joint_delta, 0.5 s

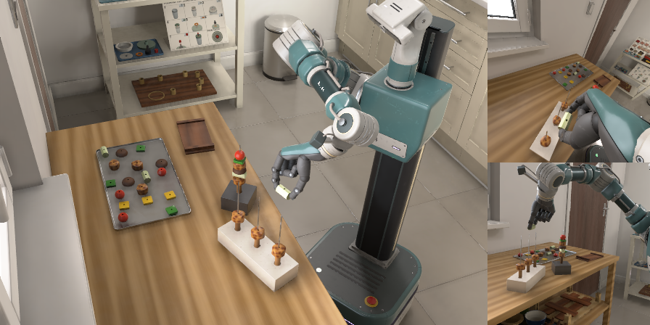R joints 133 4 -117 77 104 -107 159, 570 -13 1015, 37 -1 -93, -9 -100 -2, 18, tips 15 24 124, 15 70 125, 6 44 66, -10 42 58, -22 41 53. Torso joints 494. Base. Camera 1335 469 1820, -61 -48 -63, -63 78 2

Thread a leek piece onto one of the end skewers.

R448431542406468420528485t501506499i501494499m500500500r500499500l501499501 B500500500
